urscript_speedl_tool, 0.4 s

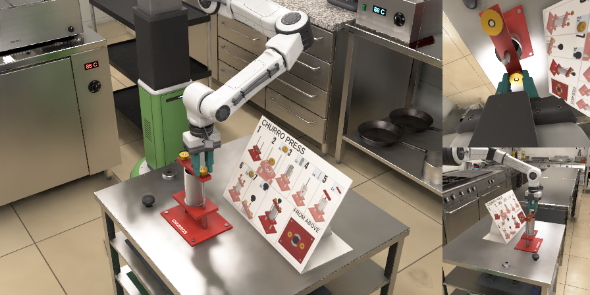R -62 903 1325, 0 100 0, 90 0 43, 28. Base. Camera 1949, -1 53 85, 100 1 0

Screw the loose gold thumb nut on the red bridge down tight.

speedl(in_tool([0.001, 0.001, 0.004, 0.00, 0.00, 2.05]), a=5)
rq_move(208)
set_base([0.000, 0.000, 0.000])
